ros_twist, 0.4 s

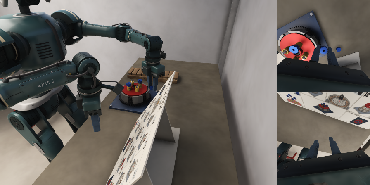R 448 -257 137, -1 0 -100, 49 -87 0, 35. L 563 81 106, 0 0 -100, 80 -59 0, 23. Base. Camera 723 -650 531, -26 81 -52, 96 28 -3

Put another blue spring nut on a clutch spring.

right_twist: {linear: {x: 0.000, y: 0.000, z: 0.000}, angular: {x: 0.00, y: 0.00, z: 0.00}}
right_gripper: {position: 0.035}
left_twist: {linear: {x: -0.123, y: -0.002, z: 0.068}, angular: {x: 0.01, y: -0.01, z: 1.31}}
left_gripper: {position: 0.000}
cmd_vel: {linear: {x: 0.000, y: 0.000}, angular: {z: 0.000}}
